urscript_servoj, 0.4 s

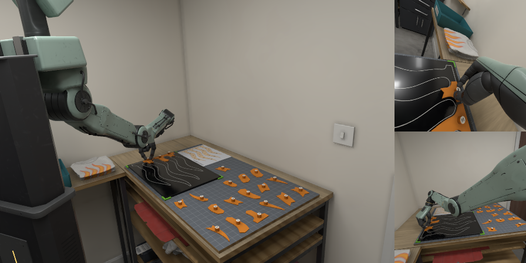R joints -4 51 45 39 -103 -96, 706 171 45, -1 3 -100, -29 96 3, 2, tips 19 41 148, 21 71 149, 8 53 81, -13 50 72. Torso joints 620. Base. Camera -531 -688 628, 88 38 -29, 38 -92 -7
servoj([-0.0772, 0.8925, 0.7908, 0.6749, -1.7917, -1.6713])
rq_move(250)
set_thumb([0.019, 0.041, 0.148])
set_index([0.021, 0.071, 0.149])
set_middle([0.008, 0.053, 0.081])
set_ring([-0.013, 0.050, 0.072])
set_torso([0.620])
set_base([0.000, 0.000, 0.0000])

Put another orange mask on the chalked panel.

servoj([-0.0750, 0.9059, 0.7648, 0.6724, -1.7881, -1.6883])
rq_move(253)
set_thumb([0.020, 0.041, 0.148])
set_middle([0.008, 0.053, 0.082])
set_base([0.000, 0.000, 0.0001])
